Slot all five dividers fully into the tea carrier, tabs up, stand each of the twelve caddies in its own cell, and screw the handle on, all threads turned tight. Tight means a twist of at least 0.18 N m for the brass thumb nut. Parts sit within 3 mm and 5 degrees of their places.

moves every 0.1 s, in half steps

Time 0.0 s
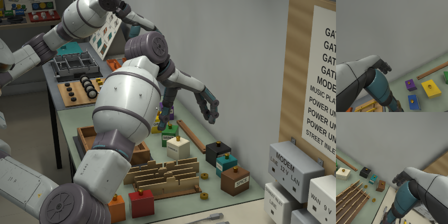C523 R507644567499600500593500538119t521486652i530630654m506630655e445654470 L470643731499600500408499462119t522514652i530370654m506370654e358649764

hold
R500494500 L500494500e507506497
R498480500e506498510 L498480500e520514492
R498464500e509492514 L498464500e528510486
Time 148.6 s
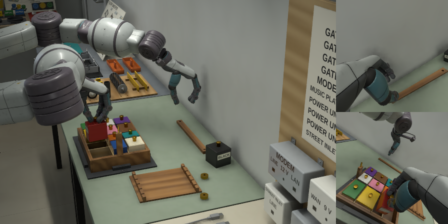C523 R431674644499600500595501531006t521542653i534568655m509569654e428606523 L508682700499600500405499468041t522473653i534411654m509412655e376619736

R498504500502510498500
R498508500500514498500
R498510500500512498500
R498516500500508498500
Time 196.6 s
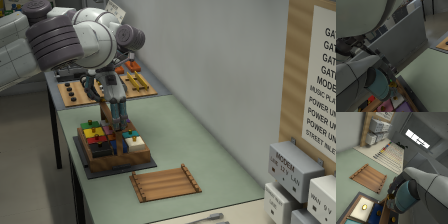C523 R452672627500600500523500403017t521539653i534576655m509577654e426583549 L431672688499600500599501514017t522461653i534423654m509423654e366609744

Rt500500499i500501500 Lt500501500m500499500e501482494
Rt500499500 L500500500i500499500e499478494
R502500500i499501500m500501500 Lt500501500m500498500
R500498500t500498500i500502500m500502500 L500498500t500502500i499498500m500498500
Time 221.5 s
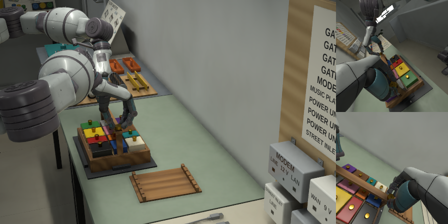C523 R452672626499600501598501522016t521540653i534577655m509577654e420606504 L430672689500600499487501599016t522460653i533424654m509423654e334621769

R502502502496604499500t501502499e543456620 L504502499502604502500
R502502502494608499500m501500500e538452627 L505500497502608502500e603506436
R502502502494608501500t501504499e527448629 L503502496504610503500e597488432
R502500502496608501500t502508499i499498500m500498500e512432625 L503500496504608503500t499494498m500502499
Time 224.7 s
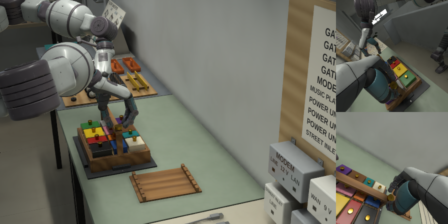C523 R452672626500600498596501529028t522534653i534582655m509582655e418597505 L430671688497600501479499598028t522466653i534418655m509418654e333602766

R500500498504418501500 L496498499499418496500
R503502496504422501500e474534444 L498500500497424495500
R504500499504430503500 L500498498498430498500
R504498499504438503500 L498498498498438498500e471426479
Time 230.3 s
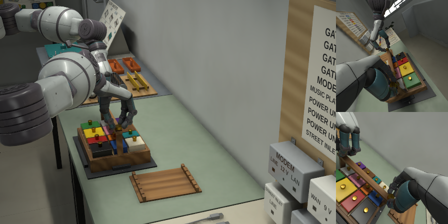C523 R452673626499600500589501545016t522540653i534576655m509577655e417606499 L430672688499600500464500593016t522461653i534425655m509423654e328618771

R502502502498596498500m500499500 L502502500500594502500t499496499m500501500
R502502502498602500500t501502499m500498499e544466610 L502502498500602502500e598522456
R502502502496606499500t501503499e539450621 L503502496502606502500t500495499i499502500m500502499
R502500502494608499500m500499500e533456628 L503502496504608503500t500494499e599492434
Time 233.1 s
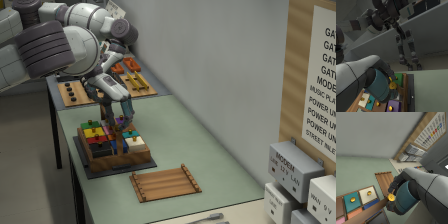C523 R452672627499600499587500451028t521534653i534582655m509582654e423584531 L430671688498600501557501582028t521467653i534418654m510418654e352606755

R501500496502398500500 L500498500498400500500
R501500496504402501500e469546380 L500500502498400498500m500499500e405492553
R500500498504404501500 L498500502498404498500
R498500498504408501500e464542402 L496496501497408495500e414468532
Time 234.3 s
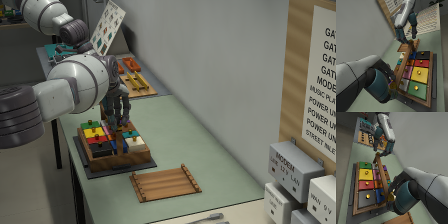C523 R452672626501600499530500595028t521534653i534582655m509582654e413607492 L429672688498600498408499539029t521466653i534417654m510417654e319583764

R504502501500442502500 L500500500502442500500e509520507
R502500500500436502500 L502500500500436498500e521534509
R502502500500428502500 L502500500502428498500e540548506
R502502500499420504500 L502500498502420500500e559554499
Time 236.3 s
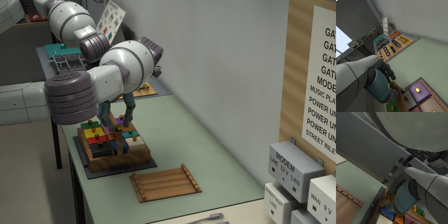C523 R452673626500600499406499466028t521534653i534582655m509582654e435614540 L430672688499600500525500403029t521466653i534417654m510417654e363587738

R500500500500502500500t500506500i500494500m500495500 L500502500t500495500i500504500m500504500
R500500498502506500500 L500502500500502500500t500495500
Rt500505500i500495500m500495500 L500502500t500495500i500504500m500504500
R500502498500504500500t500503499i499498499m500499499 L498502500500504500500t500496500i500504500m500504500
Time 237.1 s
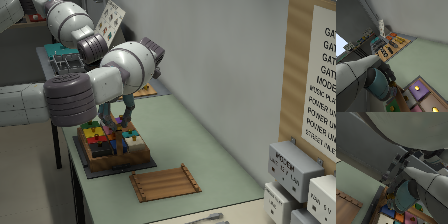C523 R453673626500600500404500473015t520541652i534576654m508576653e434615538 L430673688499600500519500402017t522460653i533423654m509423654e362587739

R498500500500550500500t503518494i499490497m500493497 L498500500500548500500t501483495i499507498
R498498498500574500500e485500439 L498498502500572498500t501482494i499508497m500508497e454494538
R498500498502590500500m500493498 L498498502498588498500
R498500498502600500500e470498404 L498498502498596498500t501482494i499508498m500509497e422506565
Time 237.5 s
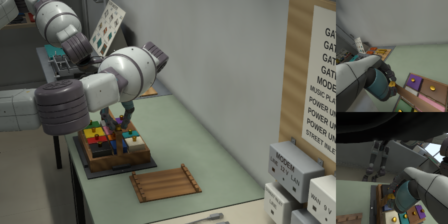C523 R453673626500600499405500532014t520541652i535575654m509575653e432615527 L430673688499600500462499408014t522458652i534424654m509423654e353586747

R498500498502602500500 L498498502498600498500
R498500498502602500500e456490400 L498498502498600498500i498508498e406528573
R498500500504600501500 L500498502498598498500
R498500500504596499500e450478414 L500498502498594498500e410540561
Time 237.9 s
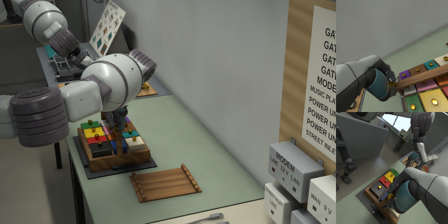C523 R452673626499600498453502588014t521541652i535575654m509575653e423612507 L429674688498600501410499457014t521458652i533424654m509423654e335591761

R498500500504588499500 L500498502496588497500
R498500500504582499500e458464445 L500498502496580499500e436536539
R498500500504574499500 L502498500496574499500
R498500500502568498500e469452475 L502498500496568497500
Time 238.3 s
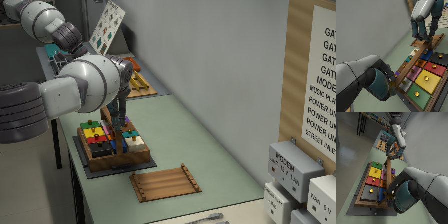C523 R452673625499600499510501599014t520541652i535575654m509575653e414605495 L429673688498600500401498515014t521458652i533424654m509424654e322599769

R498500502502564498500 L502498500496562497500
R498500502502560498500t504517495i498492498m500495498e483466493 L502498500498558500500
R500500502502558498500e495494495 L502498500498556500500e501542508
R500500500500556498500e504516499 L502498498498554500500
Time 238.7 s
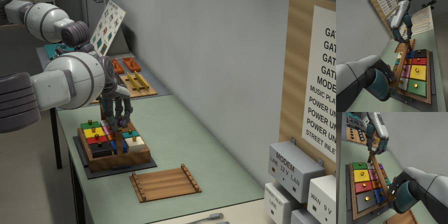C523 R452673626499600500552501585014t519541652i534574654m509576653e411598494 L430673688499600500417500555014t522459653i533424654m509424654e319605772

R500500502500550498500e512530502 L502498500498548500500t501483495m500507497
R500500502500538498500t505515496i498493498e514526504 L500498498498536502500e512528500
R502500500500524498500m500495498 L501498496500524502500
Rt506514496i498494498 L500498498t499484495i499507498
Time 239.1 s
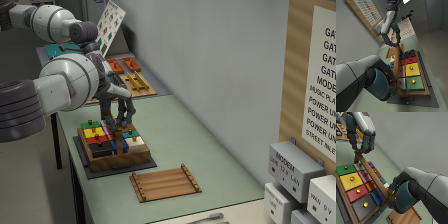C523 R452673626500600500571500570014t519540653i534574654m509576653e413603494 L430673688499600499432500574015t523459653i533424654m509424654e321611773

R500500500500504500500
Rt507513497i498495498m500496499 Lt498484495
Lm500506498
R502500500500504500500 L498498498500504500500
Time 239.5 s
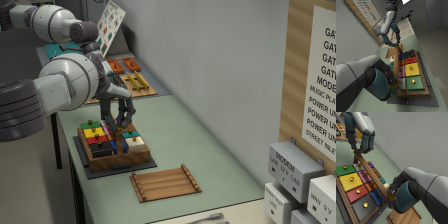C523 R452673626500600500572500569015t519540653i534575654m509576654e413603494 L430673688499600499433500574015t523459653i533424654m509424654e321611772

R500500502500514500500 L498498498500512500500
R500500502500526500500 L500498500500522500500t498485496
R500500502500536500500 L500498500500534502500t498486496i499506498
R500500502498538498500 L500498498500538502500m500505498
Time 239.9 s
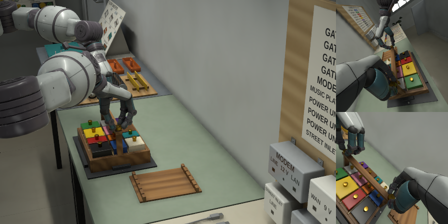C523 R452673626499600500584500554015t519540653i533575654m509576654e414602497 L430673688499600499448500585015t523459653i533423654m509424654e324614772

R500500500498534498500e512482528 L500500498500534500500t497487496e524510491
R500500500500526500500t508513497 L498498498500526500500t496488496i499506498m500504498
R500500500500514500500 L498498498500514502500
Lt495489496
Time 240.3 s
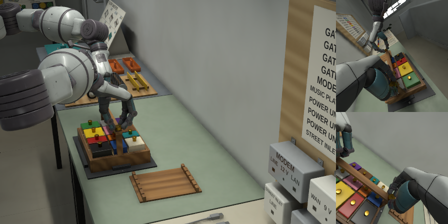C523 R452673626500600500591500541015t518540653i533575654m509577654e416599501 L430673688499600499461501592015t524460653i533423654m508424654e327616771

Lt495488496
Lt495486495
R500500500500506500500t510512497m499495498 L498498500500504500500t495484495i499507498m500506497
R500500500500516500500 L498498500500514500500
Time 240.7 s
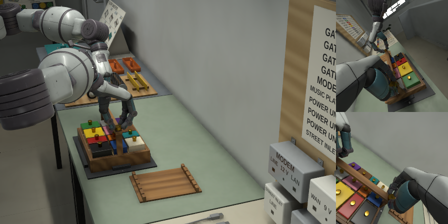C523 R452673626500600500592500538015t518540653i533575654m509577654e416599501 L430673688499600499463501593015t523459653i533423654m508424654e328616771

R500502500500526500500 L500498498500524500500i499508498
R500502500500536500500e513482534 L500498498500534500500
R500500500500540500500t510513497 L500498498502538500500
R500500500498536498500 L500498498502536500500t494485495
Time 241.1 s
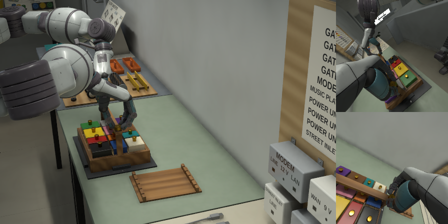C523 R452673627499600501599500514014t525541653i533574654m509578654e419596507 L430673689499600499486501599015t524459653i533422655m508424654e333619769

R500502498498526498500t502513496m500493497 L498500498500528502500e522500489
R501500496498514500500m500492497 Lt492486495i499508497m501505498
Rt501513496 L498498498502504500500
Rt501513496
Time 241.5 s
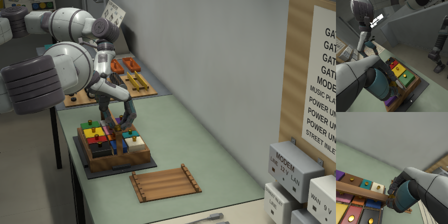C523 R452673627500600500600500505014t525541653i533574654m509578654e420595511 L430673688499600499495501600016t524459653i534423654m509424654e336619768

R501502496t500513496
Lt492483494i499508498m500507497
hold
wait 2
R501502496500502500500t500508498i500497499m499494498 L503498496500504500500t495490497i499504499m500505498
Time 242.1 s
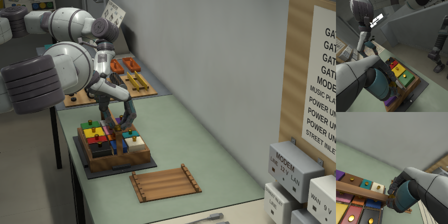C523 R452673627500600500600500505014t524541653i533574654m509578654e421595511 L430673689499600499495501600015t523459653i534424654m509423654e336619768

R501502496500504500500t500501500i500499500m500499500 L503498496500506500500t499498500i500501500m500501500
Rt500499500i500501500m500501500 Lt500501500i500499500m500499500
Li500499500
R501500496t500499500i500501500m500501500 Lt499500499i500498500m500499500
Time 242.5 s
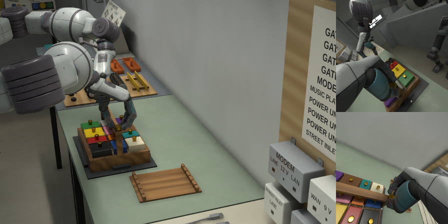C523 R452673626500600500600500503018t525539653i533575654m509580655e421595512 L430672688499600499497501600020t524462654i534423654m509422654e337619767

Ri500501500m500501500 L500498498t499500499m500498500
R500498498t500496500i499504500m500504500 Lt499503499i500496500m500496500
R500494498t498491500i499510500m500507500 L500494500t498508500i500492500m500492500
R500478500t497490500i500511500 L500478500t497509500i500493500
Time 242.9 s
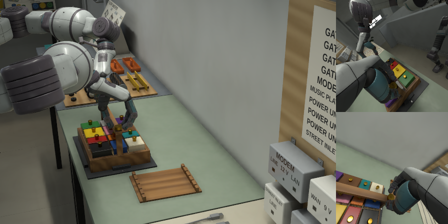C523 R452672626500600500600500503029t524534653i533582654m509585655e420595511 L430671688499600499497501600030t523467653i534417654m509416654e337619767

R501460496500496500500t498494500i501507500m500503500e488482488 L500462502500496500500t498506500
R510444471500480500500t498498500e468492445 L497458510500476500500t499502500
R520436444500460500500t499500500e457538398 L493462521500454500500
R528436423500446500500 L490468527500440500500t500499500
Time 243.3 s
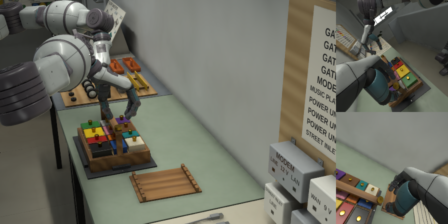C523 R455660619500600499597500524037t522530653i534587654m509586655e415596500 L429663692499600499474500597037t521471653i534414654m509414654e331615769

R531444416502442500500 L492470529500432498500e423476525
R526458433502452500500 L491476531500430498500e420470522
R519474456502468500500 L491478535498430498500e425470517
R511488481500484500500 L490480537498430498500e433474512
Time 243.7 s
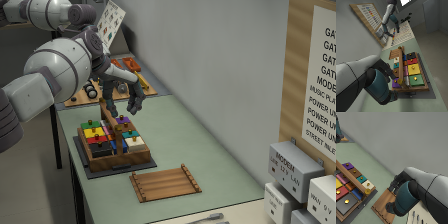C523 R460652605500600500585500552037t521530653i534587654m509586655e404604482 L427658698499600499429500570036t522470653i534414654m509414654e315609774

L491480535500428498500e444476508
L493480533500428498500e455474503
L491480531500430498500e467488503
L492480529502432498500e481498503
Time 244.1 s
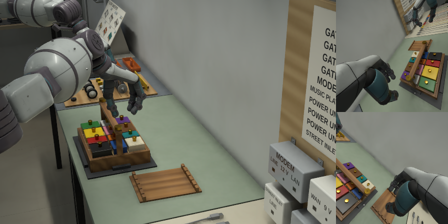C523 R460652606500600500585500553037t521530653i534587654m509586655e403604481 L425654705500600498403500524036t522470653i534414654m509414654e305605775

L494484527502436498500
L497488522502452500500e500496500
L496492516502468500500e506508501
L499498508502484500500e506508501
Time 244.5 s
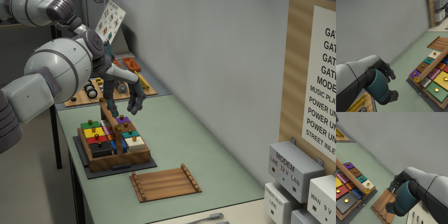C523 R460652606500600500585500553037t521530653i534587654m509586655e403604481 L425651709501600499400500492036t522470653i534414654m509414654e304605775

Le504504501
L500500500
hold
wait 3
L498502502
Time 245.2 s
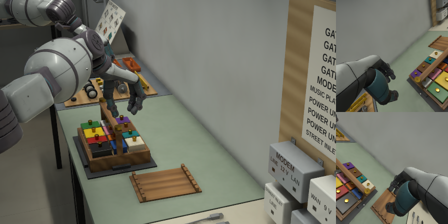C523 R460652606500600500585500553037t521530653i534587654m509586655e403604481 L425652709500600500400500492036t522470653i534414654m509414654e305606776

hold
hold
hold
hold
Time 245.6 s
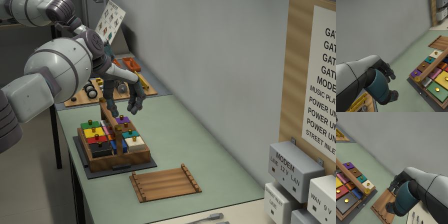C523 R460652606500600500585500553037t521530653i534587654m509586655e403604481 L424652710500600500400500492036t522470653i534414654m509414654e305606776

hold
hold
hold
hold
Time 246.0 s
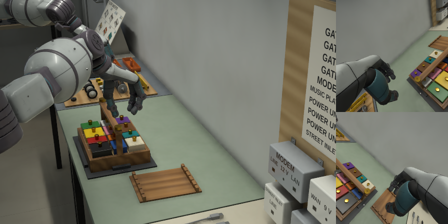C523 R460652606500600500585500553037t521530653i534587654m509586655e403604481 L424652710500600500400500492036t522470653i534414654m509414654e305606776

done
